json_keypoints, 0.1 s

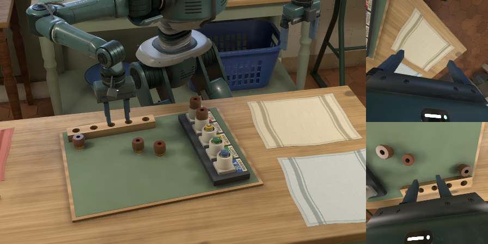R 305 -472 924, 0 1 -100, -34 -94 0, 44. L 475 75 1072, 0 0 -100, 0 100 0, 110. Base. Camera 1544 -1116 1849, -67 48 -56, 59 81 -2
{"right": {"points": [305.0, -472.5, 1044.5, 315.9, -441.9, 924.6, 294.1, -501.8, 924.3]}, "left": {"points": [474.8, 75.2, 1191.9, 474.7, 140.1, 1071.8, 474.7, 10.1, 1071.9]}, "base": [0.0, 0.0, 0.000]}

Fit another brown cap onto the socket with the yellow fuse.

{"right": {"points": [274.8, -523.2, 1034.4, 278.3, -491.2, 914.5, 271.9, -554.6, 914.4]}, "left": {"points": [474.8, 74.9, 1192.3, 474.8, 139.8, 1072.3, 474.8, 9.8, 1072.4]}, "base": [-0.2, -0.1, 0.000]}
